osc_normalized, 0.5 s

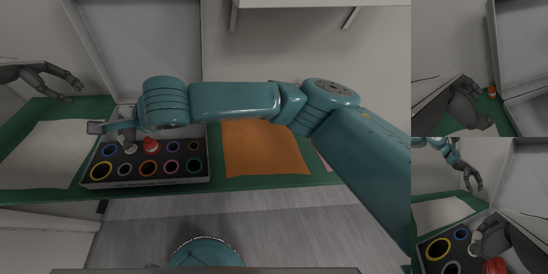R 441 211 74, -23 47 -85, 89 46 1, 16, tips 15 31 124, 21 62 125, 4 61 125. L 583 393 123, 8 -49 -87, -99 -17 0, 53, tips 15 -13 124, 21 -81 125, 4 -81 126. Base. Camera 235 0 374, 59 0 -81, 0 -100 0

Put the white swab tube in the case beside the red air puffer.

[-0.001, 0.002, -0.055, 0.000, 0.000, 0.000, 0.99, 0.000, 0.000, 0.000, 0.000, 0.000, 0.000, 0.000, 0.000, 0.000, 0.000, 0.000, 0.000, 0.000, 0.000, 0.000, -0.12, 0.000, 0.000, 0.000, 0.000, 0.000, 0.000, 0.000, 0.000, 0.000, 0.000, 0.000, 0.000]
